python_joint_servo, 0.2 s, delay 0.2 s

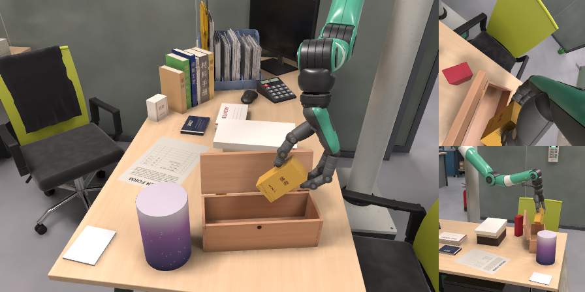R joints -72 44 63 8 -94 -102, 316 690 952, 54 17 -82, -83 21 -51, 55, tips 22 19 153, 30 94 155, 6 94 154. Camera 430 1356 1452, 8 -83 -55, -100 -10 0
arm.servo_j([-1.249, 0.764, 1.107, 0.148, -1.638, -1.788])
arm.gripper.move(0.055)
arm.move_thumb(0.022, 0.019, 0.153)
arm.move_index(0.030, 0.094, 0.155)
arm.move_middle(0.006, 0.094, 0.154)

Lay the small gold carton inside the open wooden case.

arm.servo_j([-1.213, 0.836, 0.927, 0.058, -1.618, -2.089])
arm.gripper.move(0.040)
arm.move_thumb(0.023, 0.029, 0.152)
arm.move_index(0.030, 0.089, 0.153)
arm.move_middle(0.006, 0.091, 0.153)
